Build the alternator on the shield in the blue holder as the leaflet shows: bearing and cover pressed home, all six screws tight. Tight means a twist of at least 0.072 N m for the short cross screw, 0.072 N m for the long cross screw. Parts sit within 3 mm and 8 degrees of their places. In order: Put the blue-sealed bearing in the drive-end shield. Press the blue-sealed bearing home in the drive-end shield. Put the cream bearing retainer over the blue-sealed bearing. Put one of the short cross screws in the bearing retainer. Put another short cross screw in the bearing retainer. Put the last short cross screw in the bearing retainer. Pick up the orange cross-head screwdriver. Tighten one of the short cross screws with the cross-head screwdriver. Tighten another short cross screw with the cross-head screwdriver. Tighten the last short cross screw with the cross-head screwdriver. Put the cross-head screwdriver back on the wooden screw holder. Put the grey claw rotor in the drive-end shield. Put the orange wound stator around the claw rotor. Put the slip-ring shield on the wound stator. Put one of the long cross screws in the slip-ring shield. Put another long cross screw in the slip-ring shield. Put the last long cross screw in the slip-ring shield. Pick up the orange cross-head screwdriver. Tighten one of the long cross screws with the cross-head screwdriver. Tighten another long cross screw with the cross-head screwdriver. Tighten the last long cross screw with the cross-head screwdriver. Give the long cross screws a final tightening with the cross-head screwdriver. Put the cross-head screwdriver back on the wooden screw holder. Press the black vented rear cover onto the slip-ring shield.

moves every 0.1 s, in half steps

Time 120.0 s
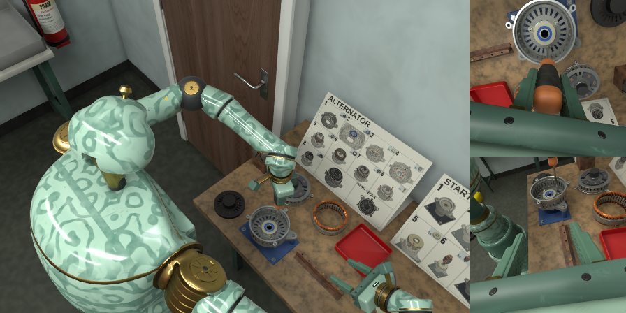C552 R563764356442547567576500565060e541710281 L525767413502600501475500597029e466688447

hold
L500490500500496500500
L500478500498488500500
L498480500498466500500
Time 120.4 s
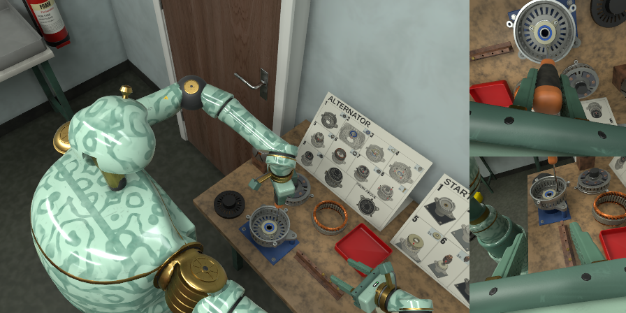C552 R564764356442547567576501565060e541710281 L525765413502600501473500596029e465687448

L498492500500442500500
L500498500500416500500
L500500500500398498500
L498500500500390498500
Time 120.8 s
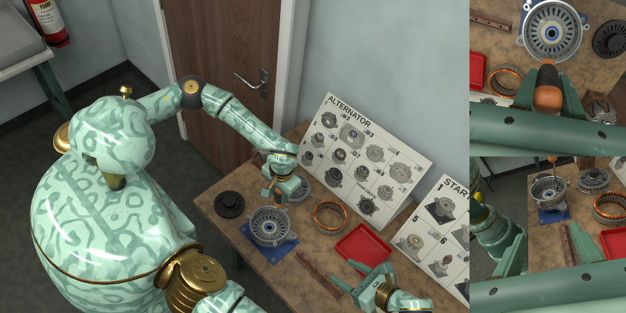C552 R563764356442547567576501565060e541710281 L525764413501600501430500572029e466687447

L498500500498388498500
L498500500498388498500
L498500500500388498500e500512502
L498498500500388498500
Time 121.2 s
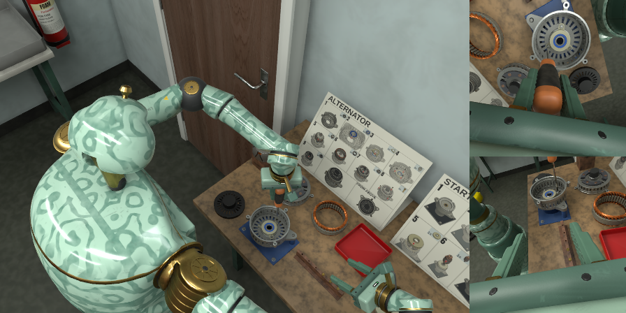C552 R564764356442547567576501565060e541710281 L525764413499600502401500486029e466689447

L500500500498388498500
L498500500498388498500
L498500500500386498500
L498500498500386498500
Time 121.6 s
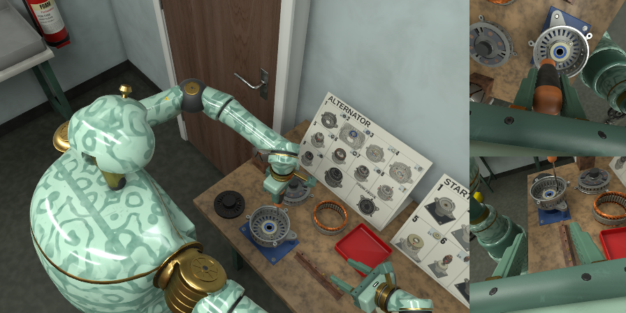C552 R564764356442547567576501565060e541710281 L525764413499600501445500416029e466691448

L500500498500388498500
L500498500500388498500
L498498500498388498500
L498500500498388498500
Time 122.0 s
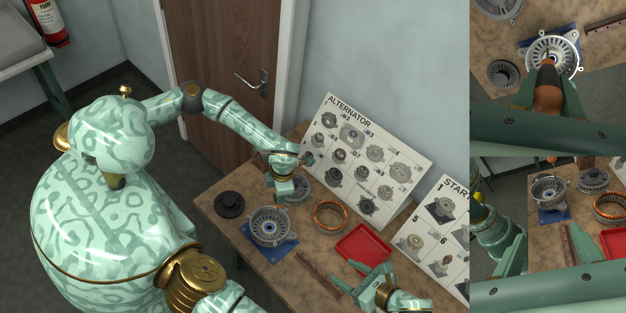C552 R564764356442547567576501565060e541710281 L525764412499600500526500403029e465693449

L498500500500388500500e496520506
L500500500500388500500
L500500498500388498500
L500500498500388498500
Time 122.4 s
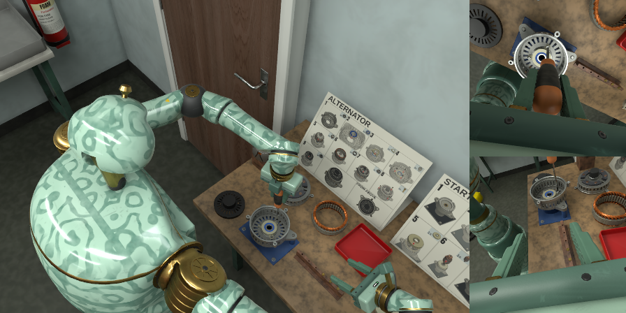C552 R564764356442547567576501565060e541710281 L525764412499600499584500446029e465697450

L498500500498388498500
L498500500498388498500
L500500500498396498500
L500508500500434500500
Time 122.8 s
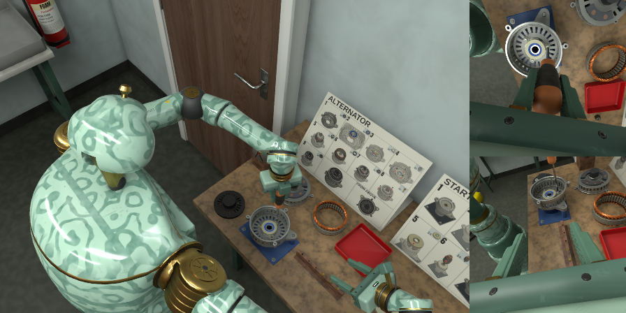C552 R563764356442547567576501565060e541710281 L525765412500600499597500526029e464701451

L498512500500478500500
L498512500500514500500
L498506500500540500500
L500504500500572502500
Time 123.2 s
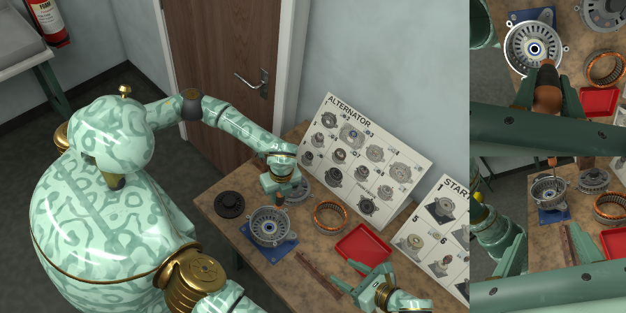C552 R563764356443547567576500565060e541710281 L525766412501600499595500531029e464702451

L500504500502600502500
L498502500502614502500
L498502500502618500500
L498502500502618500500
